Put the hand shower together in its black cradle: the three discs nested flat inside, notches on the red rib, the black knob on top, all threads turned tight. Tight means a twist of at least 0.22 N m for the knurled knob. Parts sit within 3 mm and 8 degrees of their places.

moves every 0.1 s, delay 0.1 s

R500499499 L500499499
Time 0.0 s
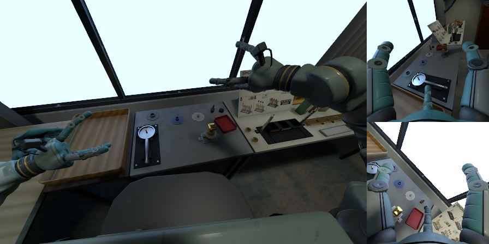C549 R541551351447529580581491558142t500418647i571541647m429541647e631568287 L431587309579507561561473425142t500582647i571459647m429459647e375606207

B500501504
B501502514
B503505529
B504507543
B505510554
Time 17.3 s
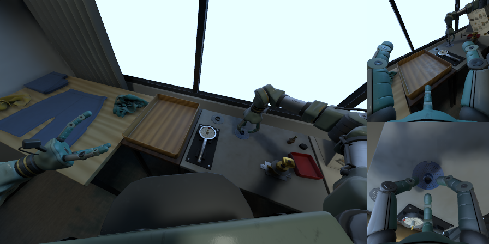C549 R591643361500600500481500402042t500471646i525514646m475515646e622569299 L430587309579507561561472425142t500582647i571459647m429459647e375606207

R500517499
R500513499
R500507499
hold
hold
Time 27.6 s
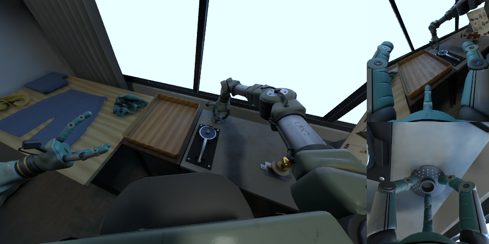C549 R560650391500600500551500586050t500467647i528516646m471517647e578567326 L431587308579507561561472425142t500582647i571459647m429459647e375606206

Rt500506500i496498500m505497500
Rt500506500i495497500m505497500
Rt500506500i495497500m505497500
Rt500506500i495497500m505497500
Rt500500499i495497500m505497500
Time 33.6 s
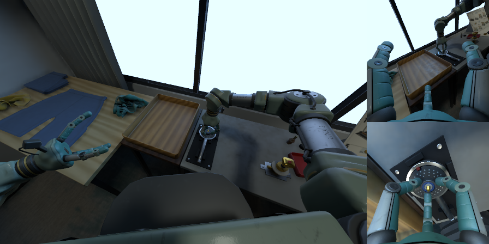C549 R537645359500600500518500402034t500477647i523513647m479512647e593566321 L431587309579507561561472425142t500582647i571459647m429459647e375606206

R502471499501498500500t500492500i506503500m494504500
R505460498502496500500i503502500
R516458496506491500500
R530465493509486500500
R548479490514481498500
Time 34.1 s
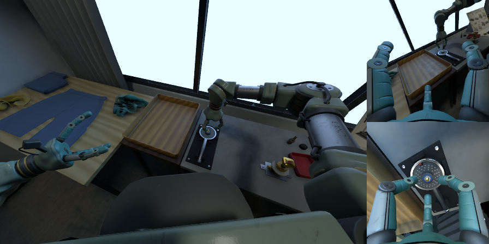C549 R539632358500600503523503403048t500468646i528516647m472516646e598558320 L431587308579507561561472425142t500582647i571459647m429459647e375606206

R560490488516479496500
R568498486517479493500
R570499487516479490500
R570500487513479487500
R569499487509480485500
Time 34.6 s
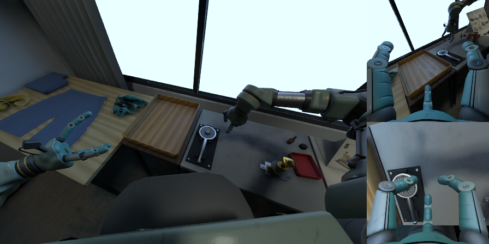C549 R567627354503596529555522419049t500468646i528516647m472516646e622553301 L430587309579507561561472425142t500582647i571459647m429459647e375606206

R570499487503481484500
R570499488497481485500
R570499489492481487500
R571499489488480490500
R571499489485480494500
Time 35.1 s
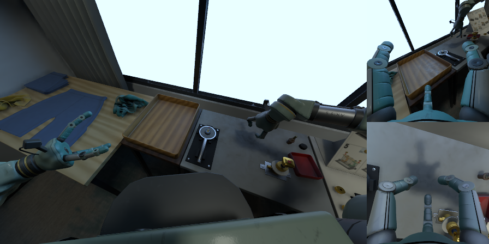C549 R600627349514593535582509443049t500468646i528516647m472516646e637552278 L430587309579507561561472425142t500582647i571459647m429459647e375606207

R571498489483479497500
R571498489482478501500
R571498489482477503500
R571498489484477505500
R570498490487477506500
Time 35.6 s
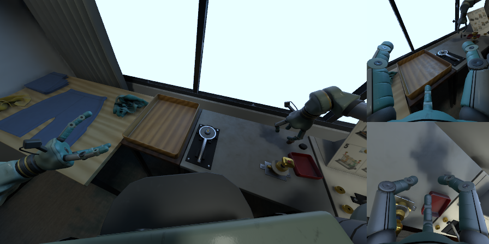C549 R635627343508599512596495474049t500468646i528516647m472516646e641552268 L430587309579507561561472425142t500582647i571459647m429459647e375606207

R567500489492477505500e493498518
R562504489496477503500e492499519
R550513491499477500500
R535522494500478499500
R518529496500479499500
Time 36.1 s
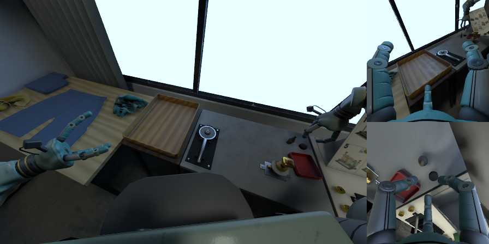C549 R664629339499600501599501511049t500468646i528516647m472516646e638552275 L430587309579507561561472425142t500582647i571459647m429459647e374606207

R507529498500481499500
R502522499500486499500
R500512499500492499500
R499504499
hold
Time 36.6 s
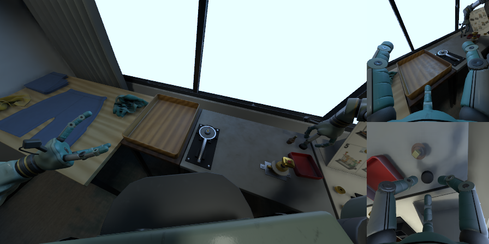C549 R670641338500600500593501537049t500468646i528516647m472516646e635558281 L430587309579507561561472425142t500582647i571459647m429459647e374606207

hold
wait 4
R498497499
hold
hold
hold
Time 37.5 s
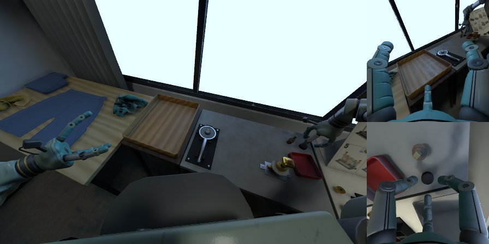C549 R669642338500600500593500538049t500468646i528516647m472516646e636558281 L430587309579507561561472425142t500582647i571459647m429459647e375606207

R499501498
R499504498
R499509498
R499513499
R499517499
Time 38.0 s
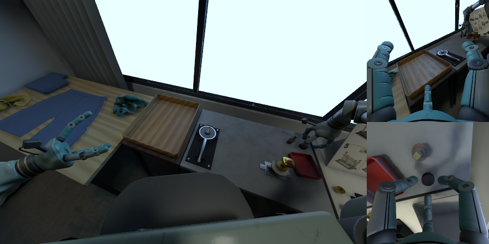C549 R669644338500600500593500538049t500468646i528516647m472516646e635559281 L430587309579507561561472425142t500582647i571459647m429459647e375606207

R499517499
R499512499
R499507499
hold
hold
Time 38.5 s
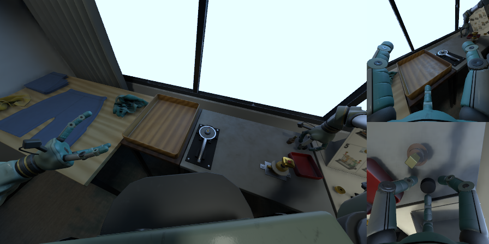C549 R669651337500600500593500538049t500468646i528516647m472516646e634563284 L430587309579507561561472425142t500582647i571459647m429459647e374606207

hold
R500499499t500504500i497498500m503498500
Rt500505500i496497500m504498500
Rm504498500
Rt500505500i496498500m504498500
Rt500505500i496498500m504498500
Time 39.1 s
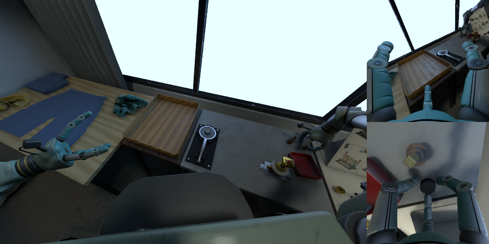C549 R669651338500600500593500538040t500473646i524514647m476514646e633564284 L430587309579507561561472425142t500582647i571459647m429459647e375606207

Rt500505500i496498500m504498500
Rt500505500i496498500m504497500
Rt500505500i496498500m504497500
R499493499t500506497i491495496m508495496
R499487499t500513494i483490491m517490491
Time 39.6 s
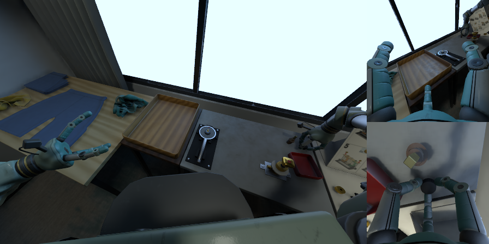C549 R669651338500600500593500538031t500478647i521512647m479512647e633564284 L430587309579507561561472425142t500582647i571459647m429459647e375606207

R498471499500498500500t500518490i476486485m524486485
R494457499500495500500m523487486
R483449501501490500500m522487487
R469451503500485500500
R451464507500480500500
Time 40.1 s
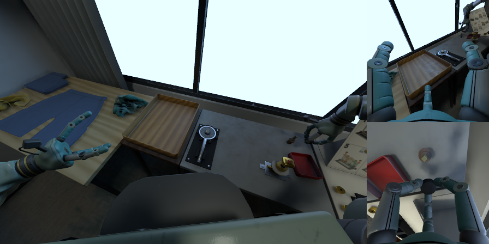C549 R665635338500600501589500546028t500480646i520511646m481512646e637556278 L430587309579507561561473425142t500582647i571459647m429459647e374606207

R437478510500477500500
R429490511500476500500
R426495511500476500500
R425498511499476500500e491492519
R424498511500476501500
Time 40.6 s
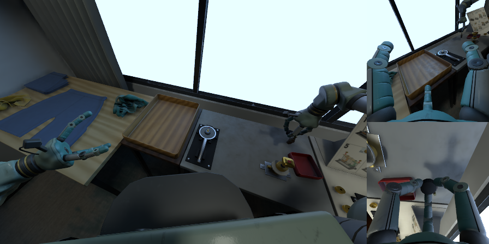C549 R635628343501600500566499575028t500480646i520511646m481512646e639551274 L430587309579507561561472425142t500582647i571459647m429459647e375606207

R425498511500476501500
R425498510500477501500
R425498510500477500500
R425499510500476501500i476488486
R426499511500476501500
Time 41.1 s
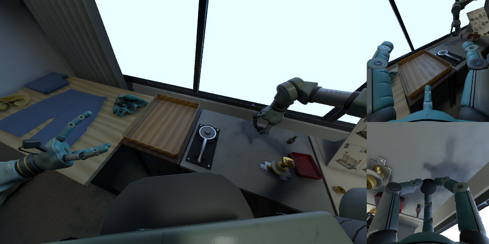C549 R599627349501600500532500595027t500480646i520511646m481512646e632547288 L430587309579507561561472425142t500582647i571459647m429459647e375606207

R426499511500476501500
R425498511500476500500e459494544
R426499511500476500500e453493544
R427505510500476500500e450500542
R429511510500477501500e447506539
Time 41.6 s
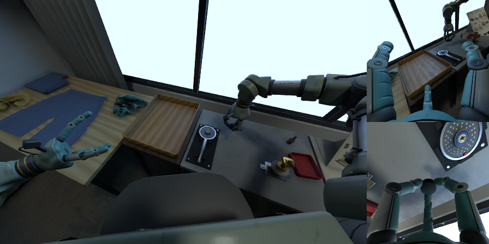C549 R563628355501600500492500600027t500480646i519511646m481512646e614545308 L431587309579507561561472425142t500582647i571459647m429459647e375606206

R436518509500478501500e450513533
R448522508500481501500
R466519505501486501500
R482511502501492501500
R494504500
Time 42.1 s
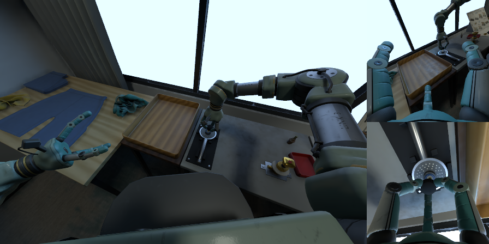C549 R538636358500600500462500592027t500480646i519511646m481512646e593549322 L431587308579507561561472425142t500582647i571459647m429459647e375605206

R500500499500499500500
hold
hold
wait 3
R503499499
hold
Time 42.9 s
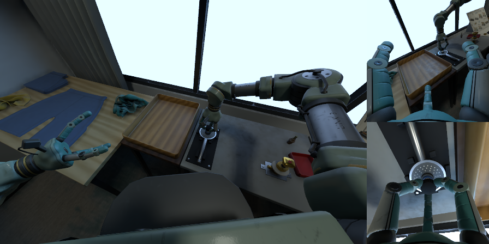C549 R537637359500600500460500592027t500480646i519511646m481512646e592550323 L431587309579507561561472425142t500582647i571459647m429459647e375606206

hold
hold
R501500499
R501502499
R501504499
R500506499
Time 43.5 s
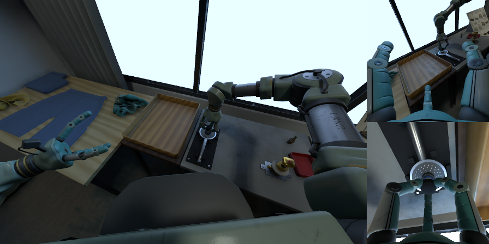C549 R538638359500600500460500592027t500480646i519511646m481512646e592551323 L431587309579507561561472425142t500582647i571459647m429459647e375606206

R500507499
R500507498
R501505499
R501501499
hold
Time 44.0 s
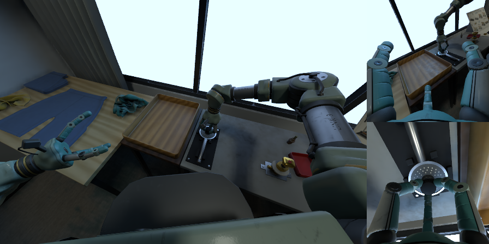C549 R538641359500600500460500592027t500480646i519511646m481512646e591553323 L431587309579507561561472425142t500582647i571459647m429459647e375606206

hold
R501501499500516500500t500516493i477490488m520487489
R501501499500534500500t500514494i479491489m519488490
R501501499500551500500t500513494i480491490m517489491
R500501499500561500500i481492490
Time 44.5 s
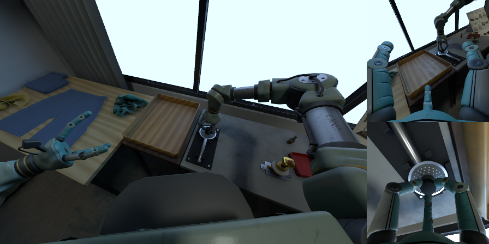C549 R538641359500600500486500599028t500479646i519511646m481511646e592553323 L431587309579507561561472425142t500582647i571459647m429459647e375606207

R500501499500567500500t500512495i482492491m516490492
R500501499500568500500
R501501499500568500500t500511495i483492492m515490492
R501501499500569500500i484492492
R501501499500569500500
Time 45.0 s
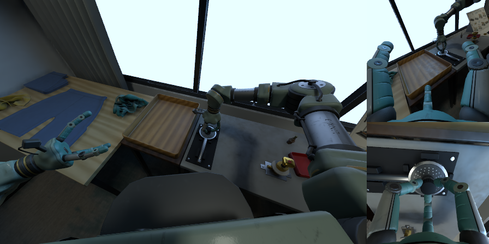C549 R537641359500600500581500559028t500479646i519511646m480511646e593558322 L431587309579507561561472425142t500582647i571459647m429459647e375606207

R501501499500569500500i484493492m515491492
R501501499500569500500
R501501499500569500500
R501501499500568500500
R501501499500568500500
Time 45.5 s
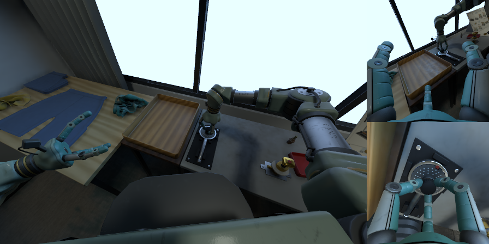C549 R537641359500600500588500452028t500479646i519511646m481512645e594564321 L431587309579507561561472425142t500582647i571459647m429459647e375606207

R501501499500569500500
R501501499500569500500
R501501499500569500500e499520496
R502501499500569500500
R502501499500569500500
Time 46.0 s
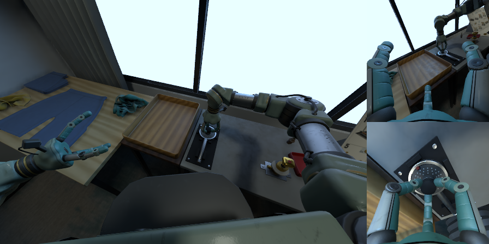C549 R537641359500600500496500400028t500479645i519511646m481512645e595571320 L431587309579507561561472425142t500582647i571459647m429459647e375606207

R501501498500568500500
R501500498500568500500
R501500498500569500500
R501501498500569500500
R501501498500569500500
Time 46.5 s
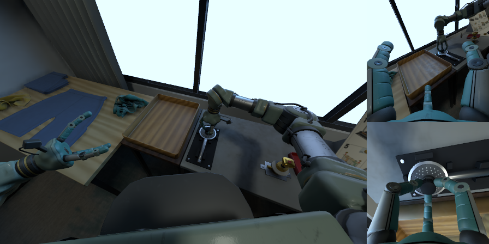C549 R538641359500600500408500460028t500479645i519511646m481512645e595579318 L431587309579507561561472425142t500582647i571459647m429459647e375606206

R501500498500569500500
R501500499500567500500
R501501499500560500500e496513497
R501501499500549500500
R501500499500530500500
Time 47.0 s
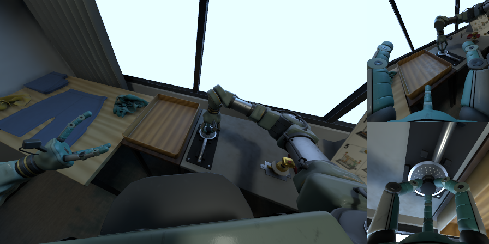C549 R538641359500600500420500560028t500479645i519511646m481512645e593586316 L431587309579507561561472425142t500582647i571459647m429459647e375606207

R501500499500514500500
hold
Rm514490494
hold
Rt500505498i492496497m507495497
Rt500500499i500499500m501500500
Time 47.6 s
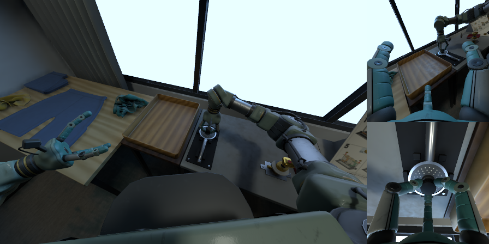C549 R538641359500600500433500574028t500479646i519511646m481512646e593587315 L431587309579507561561472425142t500582647i571459647m429459647e375606207

R501500499500491500500t500499500i501501500m499501500
R501500499500476500500t500498500i502502500m498501500
R501499499500459500500t500497500i502502500m498502500
R501498499500446501500m499501499
R501498499500438501500i501500500
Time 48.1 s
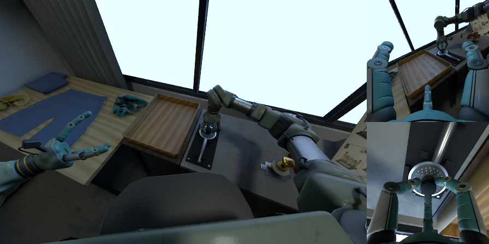C549 R538641359500600500411501545035t500476646i522513646m478513646e593585316 L431587309579507561561472425142t500582647i571459647m429459647e375606206

R501498499500435500500t500498500i501500500m499500500
R501498499500434500500t500498501m499500501
R500498499500434500500t500498501i501501501m498500501
R500499499500434500500t500498501
R500498499500434500500i501501500
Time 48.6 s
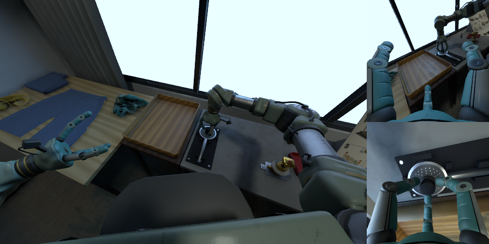C549 R538641359500600500418500443039t500473646i524514646m476514646e595577318 L431587309579507561561472425142t500582647i571459647m429459647e375606206

R501498499500434501500m499501500
R501498499500434501500
R501499499500433500500
R500498499500433500500
R500498499500434500500
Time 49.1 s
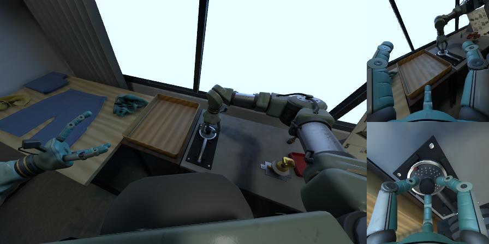C549 R538641359501600500514500401041t500472647i524514646m475514646e595569320 L431587309579507561561472425142t500582647i571459647m429459647e375606206

R501498499500434500500
R501499499500434501500
R501499500500434501500
R501499500500434500500
R500498499501434500500
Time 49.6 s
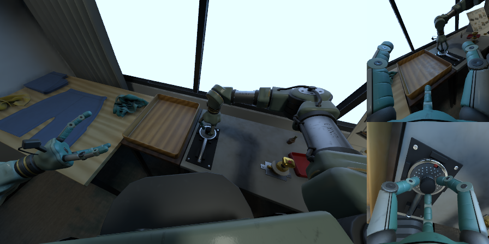C549 R538641359500600500594500466041t500472647i524514646m475514646e594563321 L431587309579507561561472425142t500582647i571459647m429459647e375606206

R500498499500434500500
R501498499500434500500
R501498500500434500500
R501499499500433500500
R500499499500433500500
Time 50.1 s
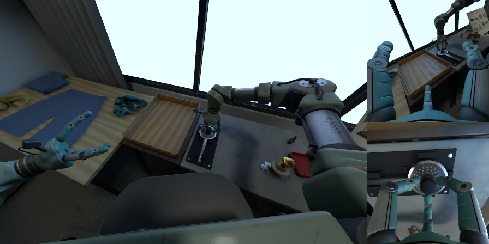C549 R538641359500600500573500568041t500472647i524514646m475514646e593557322 L431587309579507561561472425142t500582647i571459647m429459647e375606206

R501499499500434500500
R501498499500439500500
R501498499500447500500
R501499499500461500500
R500499499
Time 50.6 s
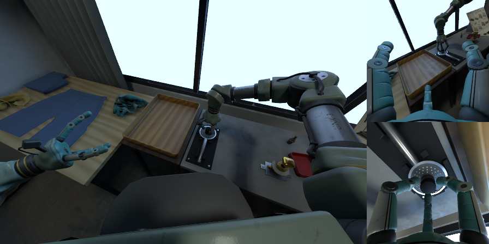C549 R538641359500600500484500599041t500472647i524514646m475514646e591552323 L431587309579507561561472425142t500582647i571459647m429459647e375606206

R501499499500493500500
hold
R501499499
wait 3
R500499498
hold
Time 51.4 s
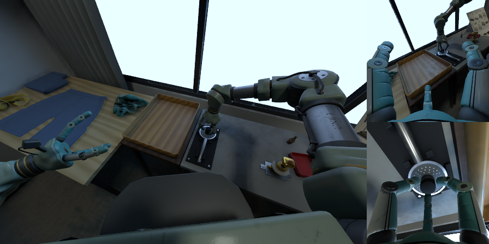C549 R537641359500600500473500596041t500472647i524514646m475514646e591551323 L431587309579507561561472425142t500582647i571459647m429459647e375606206

hold
hold
R501500499t500504500i497498500m503498500
Rt500505500m504498500
Rt500505500i497498500m504498500
Rt500505500i497498500m504498500
